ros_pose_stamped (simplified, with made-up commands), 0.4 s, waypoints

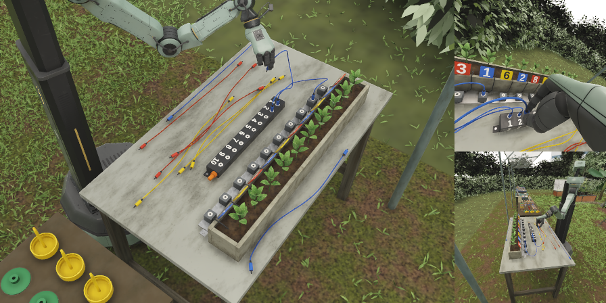R 629 -414 1016, 14 -11 -98, -27 -96 7, 0, tips 19 43 148, 22 69 150, 8 54 76, -13 51 68. Base. Camera -341 -1541 2270, 36 52 -77, 83 -56 0
pose: {position: {x: 0.6293, y: -0.4136, z: 1.0157}, orientation: {x: 0.987, y: -0.131, z: 0.075, w: 0.047}}
gripper: {position: 0.0000}
thumb: {thumb_x: 0.0195, thumb_y: 0.0433, thumb_z: 0.1484}
index: {index_x: 0.0217, index_y: 0.0690, index_z: 0.1503}
middle: {middle_x: 0.0082, middle_y: 0.0543, middle_z: 0.0759}
ring: {ring_x: -0.0134, ring_y: 0.0515, ring_z: 0.0679}
base: {forward: 0.0000, left: 0.0000, turn_left: 0.000}

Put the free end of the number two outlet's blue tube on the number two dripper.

pose: {position: {x: 0.6165, y: -0.5588, z: 0.9619}, orientation: {x: 0.949, y: -0.231, z: 0.203, w: 0.062}}
thumb: {thumb_x: 0.0213, thumb_y: 0.0565, thumb_z: 0.1440}
index: {index_x: 0.0236, index_y: 0.0567, index_z: 0.1462}
middle: {middle_x: 0.0082, middle_y: 0.0545, middle_z: 0.0761}
ring: {ring_x: -0.0134, ring_y: 0.0516, ring_z: 0.0684}
base: {forward: -0.0002, left: 0.0000, turn_left: 0.000}
